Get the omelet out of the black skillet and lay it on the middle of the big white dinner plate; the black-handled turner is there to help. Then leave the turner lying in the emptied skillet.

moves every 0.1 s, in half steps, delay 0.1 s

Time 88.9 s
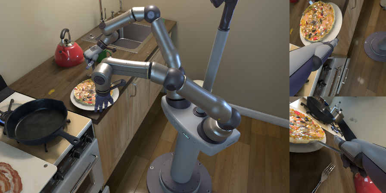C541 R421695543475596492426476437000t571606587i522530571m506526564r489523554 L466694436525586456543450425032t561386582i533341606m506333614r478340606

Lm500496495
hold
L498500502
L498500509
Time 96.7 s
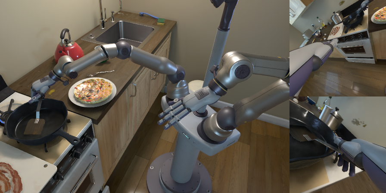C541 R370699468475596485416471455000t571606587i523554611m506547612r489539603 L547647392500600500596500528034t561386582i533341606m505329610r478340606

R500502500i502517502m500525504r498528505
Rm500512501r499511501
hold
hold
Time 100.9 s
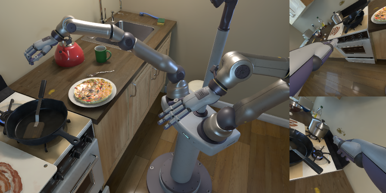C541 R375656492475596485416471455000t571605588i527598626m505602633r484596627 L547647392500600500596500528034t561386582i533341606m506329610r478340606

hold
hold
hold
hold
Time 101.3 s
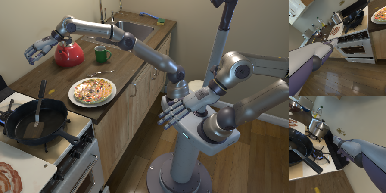C541 R375656492475596485416471455000t571605588i527598626m505602633r484596627 L547647392500600500596500528034t561386582i533341606m506329610r478340606

hold
hold
hold
hold
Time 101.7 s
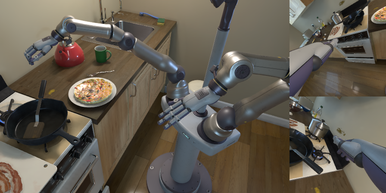C541 R375656492475596485416471455000t571605588i527598626m506602633r484596627 L547647392500600500596500528034t561386582i533341606m506329610r478340606

done
